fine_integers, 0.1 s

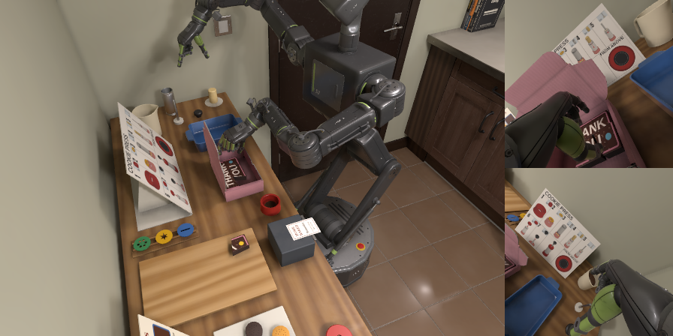R 436 -398 350, 0 0 -100, 100 0 0, 72, tips 15 -12 123, 15 106 124, 6 43 74, -10 40 66, -21 39 60. L 453 -122 85, 28 -5 -96, -95 13 -28, 42, tips 15 -8 124, 15 -87 125, 6 -43 74, -10 -40 66, -21 -39 60. Base. Camera 862 814 942, -34 -64 -68, -85 52 -6
43612,-39820,35036,-22183,-22203,-7,7179,1510,-1228,12299,1543,10552,12378,574,4349,7412,-974,4028,6636,-2105,3891,6003,45251,-12197,8480,-19357,22131,-3281,4211,1466,-792,12417,1531,-8660,12514,605,-4346,7403,-967,-3997,6606,-2098,-3918,5954,0,0,0

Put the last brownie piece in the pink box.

43623,-39809,35037,-22191,-22211,-10,7164,1492,-1200,12307,1564,10563,12422,573,4348,7402,-976,4028,6619,-2086,3899,6007,45291,-12210,9151,-19349,22136,-3256,4253,1468,-739,12417,1536,-8666,12512,607,-4351,7353,-970,-4023,6554,-2073,-3921,5969,-1,-4,1
